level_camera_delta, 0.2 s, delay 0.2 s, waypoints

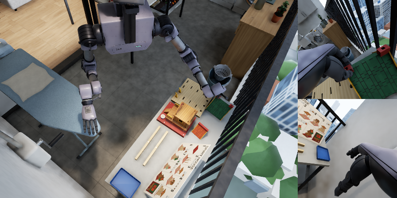R -271 1121 480, 1 91 -41, 32 -39 -86, 96, tips 15 -12 123, 26 105 124, 5 106 125, -16 106 122, -40 102 103. L 627 1260 813, 6 100 -3, -65 2 -76, 10, tips 14 -34 124, 22 -59 126, 5 -59 125, -11 -40 60, -27 -38 55. Base. Camera 1381, 5 85 52, 100 -6 0

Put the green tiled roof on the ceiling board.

R500500500501499500500t500500500i500500500m500500500r500500500l500500500 L511449503494501490490t505469486i499517493m500514493r500499496l500499498 B500501500
